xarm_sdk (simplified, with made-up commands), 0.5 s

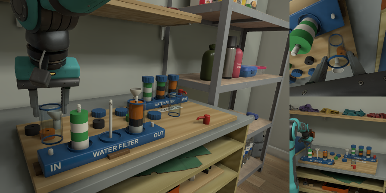R 590 53 120, 36 -8 -93, 22 98 0, 47. Camera 144 185 267, 70 -67 -25, -68 -73 5
arm.set_servo_cartesian([590.1, 53.1, 119.6, 179.9, 21.9, 167.2])
arm.set_gripper_position(363)

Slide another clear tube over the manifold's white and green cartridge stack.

arm.set_servo_cartesian([541.4, 30.5, 228.7, 179.9, 22.0, 167.2])
arm.set_gripper_position(333)
